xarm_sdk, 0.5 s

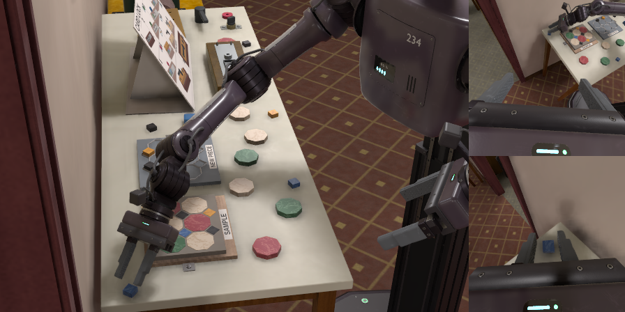R 739 -74 896, 69 38 -62, 48 -88 0, 35. L 496 371 1248, 37 -64 -68, -86 -51 1, 110. Base. Camera 1148 917 1920, -46 -68 -57, -83 55 0
right.set_servo_cartesian([739.0, -74.0, 896.0, 179.9, -51.6, 28.8])
right.set_gripper_position(267)
left.set_servo_cartesian([496.2, 371.4, 1248.2, 178.8, -47.4, -58.2])
left.set_gripper_position(850)
base.move(0.0, 0.0, 0.0)

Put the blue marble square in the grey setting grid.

right.set_servo_cartesian([739.0, -74.5, 875.9, 180.0, -51.6, 28.7])
left.set_servo_cartesian([496.0, 371.0, 1248.5, 179.0, -47.3, -58.3])
base.move(0.0, -0.1, 0.0)
